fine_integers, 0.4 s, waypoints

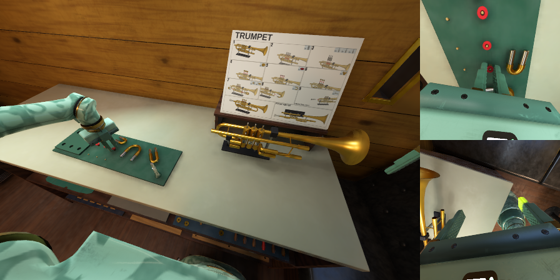R 361 -360 240, -1 0 -100, -87 -50 1, 110. L 424 534 30, 0 0 -100, 92 -38 0, 13. Base. Head 15 48. Camera 146 21 523, 65 17 -74, 26 -97 0
36052,-35982,24028,27129,-15707,-148,11000,42362,53445,2972,26116,17458,38,1348,0,0,0,2610,8387

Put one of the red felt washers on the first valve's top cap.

36055,-36006,24024,27134,-15707,-145,11000,45354,39982,8886,26048,17578,10,949,4,9,0,2580,8394
